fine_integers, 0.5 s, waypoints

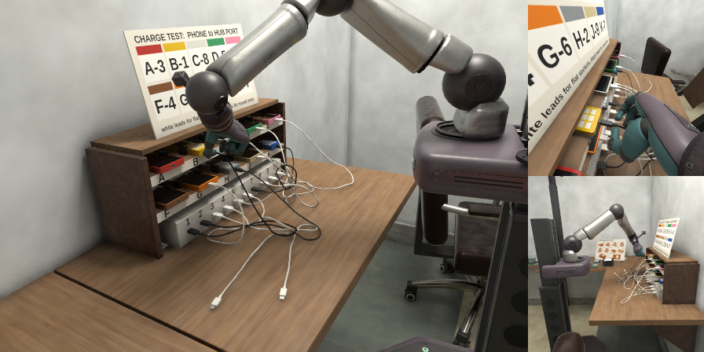R 582 179 190, 48 -13 -87, -27 -96 0, 5, tips 17 32 106, 18 62 108, 7 43 71, -10 41 61, -21 39 56. Base. Camera 111 922 479, 40 -84 -37, -91 -41 -5
58212,17917,19006,29422,-4006,7798,490,1672,3250,10599,1784,6187,10804,651,4293,7120,-959,4055,6125,-2128,3916,5631,0,0,0

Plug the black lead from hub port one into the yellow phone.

58196,17911,19017,29421,-4013,7795,0,1751,3653,10698,1881,5224,10814,649,4379,7442,-963,4003,6657,-2072,3949,6006,-10,1,1
